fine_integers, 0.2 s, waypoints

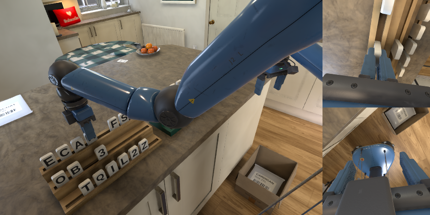R 446 -120 115, 4 1 -100, 0 -100 -1, 94. L 439 632 135, 0 0 -100, -90 -43 0, 11. Base. Camera -85 509 549, 79 -21 -57, -31 -95 -8
44605,-12025,11542,-31288,0,-675,9400,43877,63225,13507,-26557,16686,-13,1076,0,0,0

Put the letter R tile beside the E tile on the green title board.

44590,-12042,11549,-31287,-1,-683,9400,43566,63041,15407,-25954,16301,-755,0,-6,-3,1
